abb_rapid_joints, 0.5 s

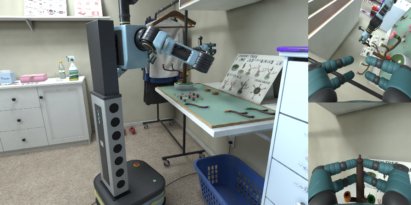R joints 52 47 -64 116 149 63 -3, 628 -178 1144, 98 -5 17, -5 -100 0, 5, tips 19 -10 107, 19 11 107, -19 13 108, -19 -11 108. L joints -10 19 24 121 116 -72 -39, 423 201 1096, 42 -89 17, -32 -33 -89, 20, tips 19 18 109, 19 -18 109, -19 -18 109, -19 19 109. Torso joints 709. Base. Camera -526 -1061 1168, 56 78 -29, 80 -59 -3
T_ROB_R: MoveAbsJ [51.6,47.0,-63.5,115.5,148.6,63.1,-3.4], vmax, fine, tool0;
T_ROB_R: g_MoveTo 4.8;
T_ROB_R: Set_thumb [18.6,-10.0,106.8];
T_ROB_R: Set_index [18.6,11.1,107.3];
T_ROB_R: Set_middle [-18.6,12.5,108.2];
T_ROB_R: Set_ring [-18.6,-11.2,107.7];
T_ROB_L: MoveAbsJ [-9.5,18.5,23.8,121.2,115.9,-72.3,-38.9], vmax, fine, tool0;
T_ROB_L: g_MoveTo 20.5;
T_ROB_L: Set_thumb [18.7,18.2,108.9];
T_ROB_L: Set_index [18.6,-18.4,109.0];
T_ROB_L: Set_middle [-18.6,-18.5,109.0];
T_ROB_L: Set_ring [-18.6,18.7,108.9];
Set_torso [708.9];
Set_base [0.0,0.0,0.0];

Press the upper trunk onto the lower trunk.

T_ROB_R: MoveAbsJ [56.2,26.5,-67.2,115.0,149.1,78.6,-15.1], vmax, fine, tool0;
T_ROB_R: g_MoveTo 0.0;
T_ROB_R: Set_thumb [18.6,1.1,98.7];
T_ROB_R: Set_index [18.6,-6.9,91.3];
T_ROB_R: Set_middle [-18.6,-7.4,89.2];
T_ROB_R: Set_ring [-18.6,7.7,89.8];
T_ROB_L: MoveAbsJ [-9.6,18.5,23.9,121.2,115.9,-72.4,-38.9], vmax, fine, tool0;
T_ROB_L: g_MoveTo 20.6;
T_ROB_L: Set_index [18.6,-19.0,108.9];
T_ROB_L: Set_middle [-18.6,-18.6,108.8];
T_ROB_L: Set_ring [-18.6,18.9,108.4];
